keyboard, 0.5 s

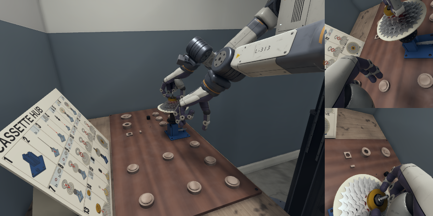R 35 212 683, 0 100 0, -82 0 57, 20, tips 17 23 107, 17 70 108, 6 45 62, -10 43 56, -22 41 51. L 91 247 508, 0 100 0, 85 0 -53, 61, tips 15 -8 124, 24 -85 125, 6 -85 125, -10 -40 66, -21 -39 60. Base. Camera 1210, -2 34 94, 100 5 0

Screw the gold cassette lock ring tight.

R> e3 thumb 0 -6 2 index -1 8 2
